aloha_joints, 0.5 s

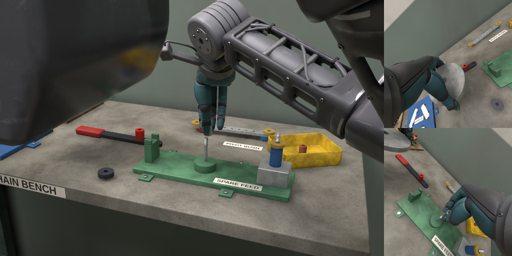R joints 28 34 -53 122 19 -81 44, 456 -67 104, 0 0 -100, 95 30 0, 7, tips 15 35 124, 21 55 126, 4 58 126, -12 51 121. L joints 65 62 -88 132 32 -74 79, 442 187 132, -1 0 -100, -100 0 1, 96, tips 15 4 124, 21 -119 115, 3 -118 119, -13 -114 118. Torso joints 462. Base. Camera -218 -278 383, 87 31 -38, 34 -94 1
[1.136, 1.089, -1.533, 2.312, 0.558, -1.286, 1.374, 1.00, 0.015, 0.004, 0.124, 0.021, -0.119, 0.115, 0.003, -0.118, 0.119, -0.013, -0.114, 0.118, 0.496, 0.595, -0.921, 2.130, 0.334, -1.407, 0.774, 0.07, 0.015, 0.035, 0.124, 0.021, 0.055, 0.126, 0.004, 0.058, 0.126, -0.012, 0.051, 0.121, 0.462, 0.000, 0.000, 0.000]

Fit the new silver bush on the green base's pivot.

[1.140, 1.091, -1.529, 2.316, 0.561, -1.290, 1.372, 0.96, 0.014, -0.038, 0.123, 0.019, -0.108, 0.119, 0.005, -0.099, 0.122, -0.010, -0.105, 0.121, 0.485, 0.595, -0.928, 2.113, 0.320, -1.385, 0.774, 0.00, 0.017, 0.047, 0.120, 0.020, 0.047, 0.123, 0.004, 0.052, 0.124, -0.012, 0.051, 0.121, 0.462, 0.000, 0.000, 0.000]
